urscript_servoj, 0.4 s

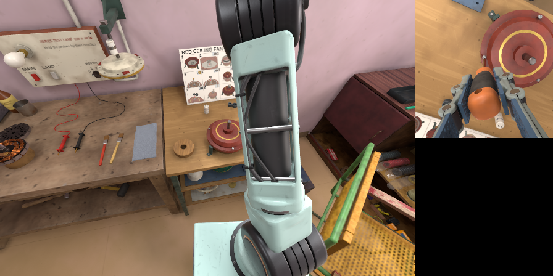R joints -21 33 -40 85 22 70 -69, 559 -53 229, -1 0 -100, -74 67 1, 31. Torso joints 419. Base. Camera -4 133 669, 62 -2 -78, -4 -100 0
servoj([-0.3706, 0.5808, -0.6948, 1.4834, 0.3819, 1.2288, -1.2084])
rq_move(197)
set_torso([0.419])
set_base([0.000, 0.000, 0.0000])

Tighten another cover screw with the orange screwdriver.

servoj([-0.2401, 0.5350, -0.4863, 1.4808, 0.2548, 1.1992, -2.0659])
rq_move(253)
set_base([0.000, 0.000, -0.0001])
